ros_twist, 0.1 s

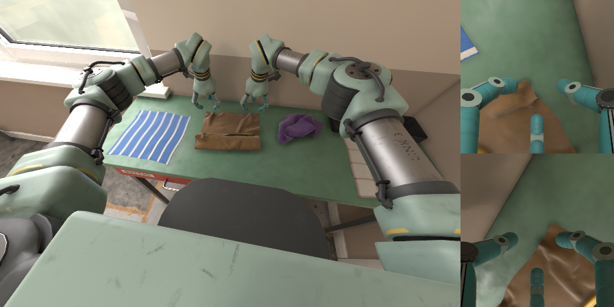R 668 8 795, 20 2 -98, -97 -11 -20, 53, tips 0 -35 146, 30 17 147, -30 17 146. L 645 208 794, 20 2 -98, 97 11 20, 54, tips 0 34 146, 30 -17 147, -30 -18 147. Base. Head 10 56. Camera 97 13 1244, 55 10 -83, 17 -99 0

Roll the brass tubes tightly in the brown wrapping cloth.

right_twist: {linear: {x: -0.094, y: 0.016, z: 0.030}, angular: {x: 0.00, y: 0.00, z: 0.00}}
right_gripper: {position: 0.053}
right_thumb: {thumb_x: 0.000, thumb_y: 0.000, thumb_z: 0.000}
right_index: {index_x: 0.000, index_y: 0.000, index_z: 0.000}
right_middle: {middle_x: 0.000, middle_y: 0.000, middle_z: 0.000}
left_twist: {linear: {x: -0.094, y: -0.007, z: 0.030}, angular: {x: 0.00, y: 0.00, z: 0.00}}
left_gripper: {position: 0.053}
left_thumb: {thumb_x: 0.000, thumb_y: 0.000, thumb_z: 0.000}
left_index: {index_x: 0.000, index_y: 0.000, index_z: 0.000}
left_middle: {middle_x: 0.000, middle_y: 0.000, middle_z: 0.000}
cmd_vel: {linear: {x: 0.000, y: 0.000}, angular: {z: 0.00}}
head: {pan: 0.00, tilt: 0.00}
